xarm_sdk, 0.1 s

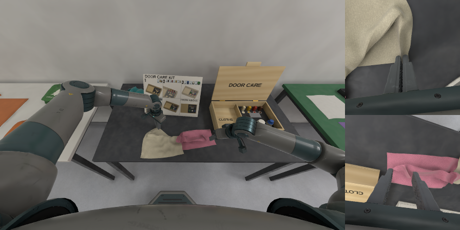R 469 -255 112, 30 13 -95, -14 99 10, 43. L 610 102 14, 0 0 -100, 67 75 0, 3. Base. Head 0 52. Camera 130 -2 772, 61 0 -79, 0 -100 0
right.set_servo_cartesian([469.2, -254.9, 112.0, 174.3, 18.2, -173.6])
right.set_gripper_position(285)
left.set_servo_cartesian([610.2, 101.7, 13.6, -179.9, -0.1, 138.2])
left.set_gripper_position(19)
base.move(0.0, 0.0, 0.0)
head.move(0.0, 51.9)

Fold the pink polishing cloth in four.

right.set_servo_cartesian([469.7, -254.8, 111.8, 174.3, 18.1, -173.6])
left.set_servo_cartesian([617.3, 113.8, 19.6, -180.2, 0.1, 143.2])
left.set_gripper_position(37)
